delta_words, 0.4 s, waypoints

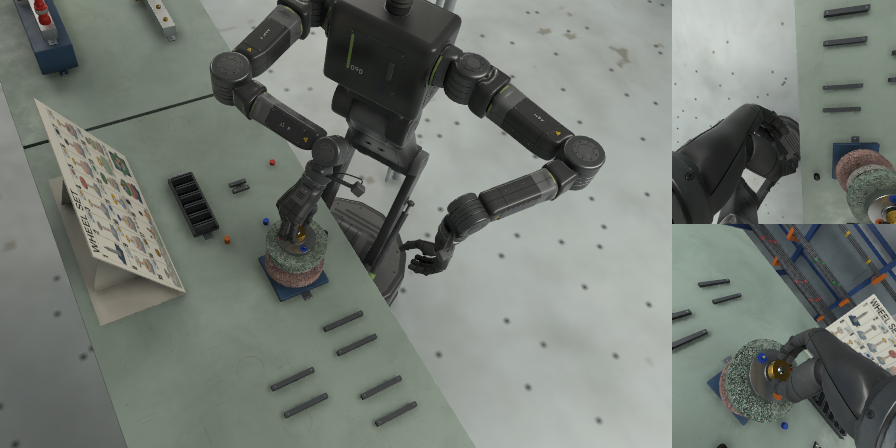R 52 1252 825, 0 100 0, -66 0 -75, 29, tips 15 25 124, 24 68 125, 7 69 125, -10 43 56, -22 42 51. L 316 1247 769, -68 66 32, -56 -75 34, 40, tips 15 -19 124, 21 -74 125, 4 -75 125, -12 -75 122, -28 -77 109. Base. Camera 2294, 9 82 56, 99 -11 0

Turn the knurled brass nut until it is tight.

R left 1 down 1 away 1 cw 45 close 14t501510498i499495499m499495499r500499500l500500500 L right 0 close 1t500500500i500501500m500500500r500500500l500500500 B500500500
